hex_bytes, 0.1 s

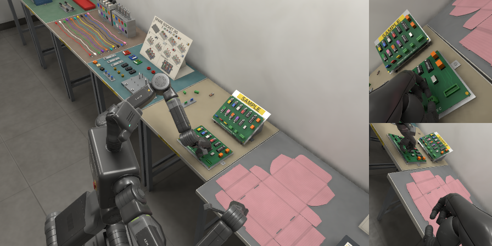R 249 1194 649, 0 100 0, 40 0 91, 5, tips 18 32 107, 18 61 108, 7 44 75, -10 40 66, -21 39 59. L 165 1318 1089, 0 100 0, -76 0 -65, 2, tips 18 -34 106, 18 -57 108, 6 -45 64, -10 -42 57, -21 -41 52. Base. Camera 1346, 3 70 71, 100 -5 0

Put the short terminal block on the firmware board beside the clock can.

800800800800800800F0B800800800800800800800800800800800800800800800800800800800800800FFF7FF81C8097FA7E080D800800800800800800800800800800800800
